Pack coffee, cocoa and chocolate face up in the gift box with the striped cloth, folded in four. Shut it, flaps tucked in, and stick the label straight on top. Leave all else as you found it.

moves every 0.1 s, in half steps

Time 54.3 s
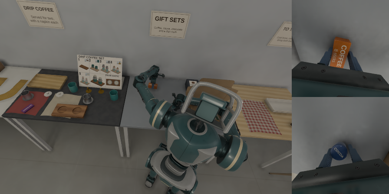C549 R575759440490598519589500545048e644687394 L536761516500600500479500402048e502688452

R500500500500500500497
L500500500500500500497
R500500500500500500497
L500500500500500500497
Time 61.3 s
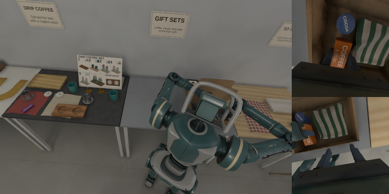C549 R668731408502598520600500494059e705673332 L631755429500600500600500494041e563678453

L500532500
L500528500
L500518500
hold
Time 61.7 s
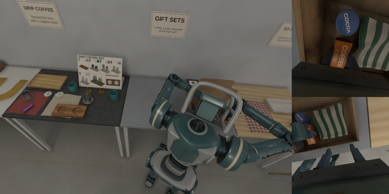C549 R668731408501598520600500494059e705673332 L631760429500600500600500494042e564681453

hold
L500500500500500500516
hold
hold
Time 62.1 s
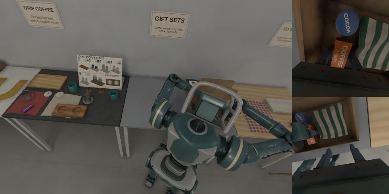C549 R668731408501598520600500494059e705673332 L631760429500600500600500494058e564681453

hold
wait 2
L500472500
L498442501e494464499
L496418501e487450499
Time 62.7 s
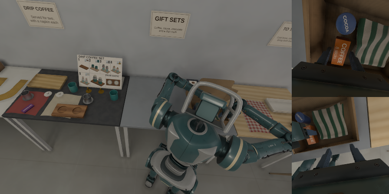C549 R668731408501598520600500494059e705673332 L631754429500600500600500494058e563678453

L491406501e480448499
L468408507500506500500
L443424512500512500500
L420452518500518500500
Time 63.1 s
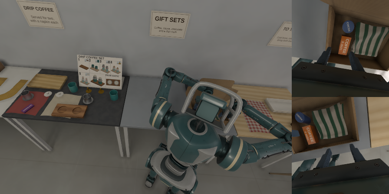C549 R668731408501598520600500494059e705673332 L624735431501600500599499489058e553668454

L407476523499522503500
L399488526499522503500e396496511
L396492525500522500500e389500504
L398494524500522500500e388506496
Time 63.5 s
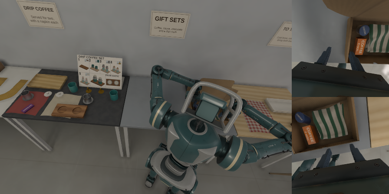C549 R668731408501598520600500494059e705673332 L602730436501600500596499473058e530667456

L399496526499522503500
L399494526499522503500
L400494524501522502500
L400494524500522500500
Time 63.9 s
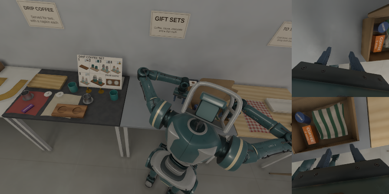C549 R668731408501598520600500494059e705673332 L580729441501600500590500457058e506671452

L405494524498520501500
L425494518499516503500
R500500500 L446496513501512502500
L471498508
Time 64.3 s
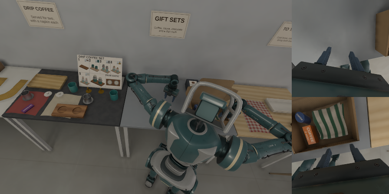C549 R668731408501598520600500494059e705673332 L563728445501600500584500446058e488676443

hold
hold
hold
hold
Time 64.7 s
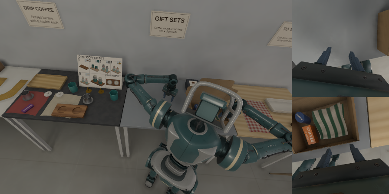C549 R668731408501598520600500494059e705673332 L562728445500600500584500445058e487677442

B499502500
B496505500
B494507500
L497500499 B491510500
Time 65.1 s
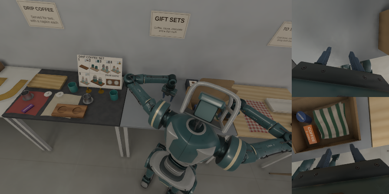C549 R666731408501598520600500494059e703673332 L560728445500600500584500445058e485677442

B488513500
B486516500
B484518500
B482521499
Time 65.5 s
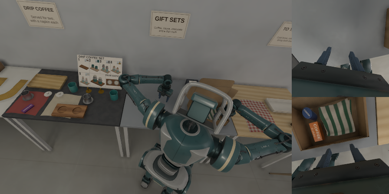C549 R657731406501598520600500494059e694673330 L551728444500600500584500445058e476677441

B480524499
B477526500
B475527500
B474529500
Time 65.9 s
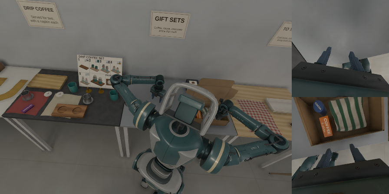C549 R642731404501598520600500494059e679673328 L536728442500600500584500445058e461677439

B473532500
B471534500
B470534500
B468536500
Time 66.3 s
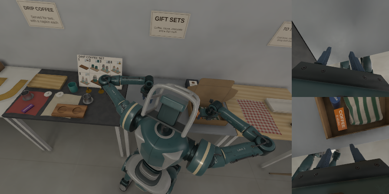C549 R623731401502598520600500494059e660673325 L517728439500600500584500445058e442677436

B467537500
B467538500
B467538500
B466539500
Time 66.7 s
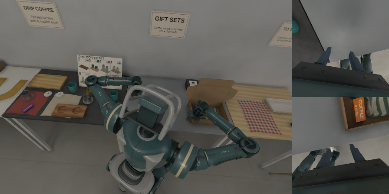C549 R601731398501598520600500494059e638673322 L495728436500600500584500445058e420677433

B466539500
B466539500
B466538500
B467538500
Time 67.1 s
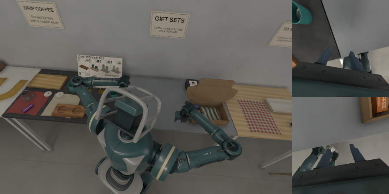C549 R578731395502598520600500494059e615673319 L472728433500600500584500445058e397677430

B467537500
B468536500
B469535499
B471534499
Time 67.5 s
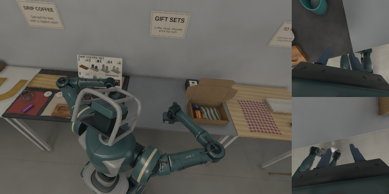C549 R557731392502598520600500494059e593673316 L451728430500600500584500445058e376677427

B472533500
B473531500
B475528500
B477526500
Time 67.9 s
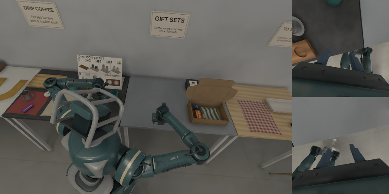C549 R538730390502598520600500494059e575673314 L432728428500600500584500445058e358677425

B479524500
B481522500
B483519500
B485517500
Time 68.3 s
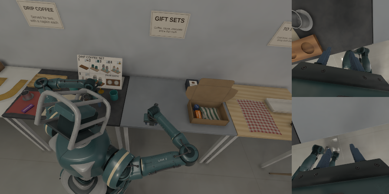C549 R525731388502598520600500494059e562673312 L419728426500600500584500445058e344677423

B487514500
B490511500
B493509500
B495506500
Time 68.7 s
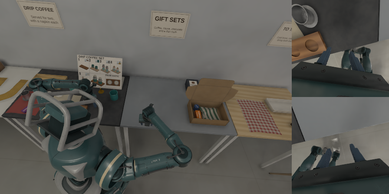C549 R518731387502598520600500494059e555673311 L412728425500600500584500445058e337677422

hold
hold
hold
hold
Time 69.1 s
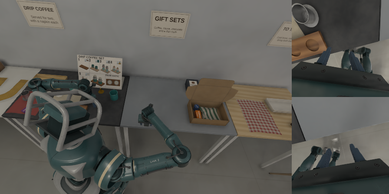C549 R518731387502598520600500494059e555673311 L412728425500600500584500445058e337677422

hold
L472504502500500500518
L442510503500498500500
L419514505500496500500
